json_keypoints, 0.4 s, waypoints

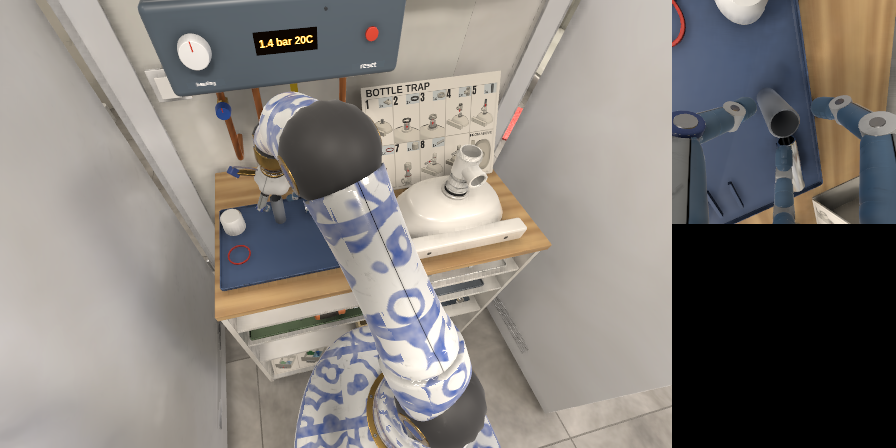R 581 219 107, 30 12 -95, 78 -60 17, 56, tips 0 -36 147, 31 18 147, -31 18 146. Base. Camera 14 141 713, 60 -9 -80, -14 -99 0
{"arm": {"points": [545.0, 205.1, 221.1, 551.4, 242.0, 100.9, 610.8, 196.0, 114.1], "thumb": [0.0, -36.4, 146.7], "index": [31.2, 18.1, 146.6], "middle": [-31.1, 17.9, 146.4]}, "base": [0.0, 0.0, 0.000]}

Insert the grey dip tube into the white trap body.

{"arm": {"points": [544.4, 205.2, 210.4, 551.0, 242.2, 90.2, 610.3, 196.2, 103.5], "thumb": [0.0, -36.6, 146.6], "index": [31.7, 17.9, 146.6], "middle": [-31.6, 18.5, 146.3]}}
